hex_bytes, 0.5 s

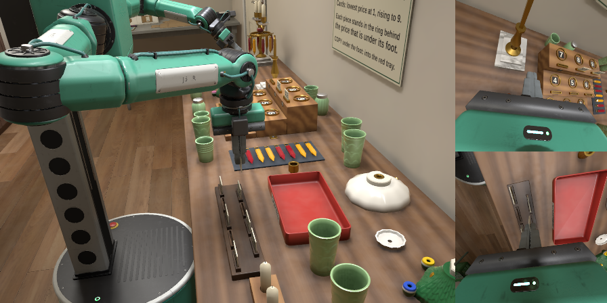R 1 409 764, 0 100 3, 99 0 12, 1. L 41 368 1604, 69 70 -16, 5 -27 -96, 0. Base. Camera 1313, -3 46 89, 100 6 0

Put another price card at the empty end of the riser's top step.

D9E9EB7D580D842803FFF800800800800800800FF0800800800
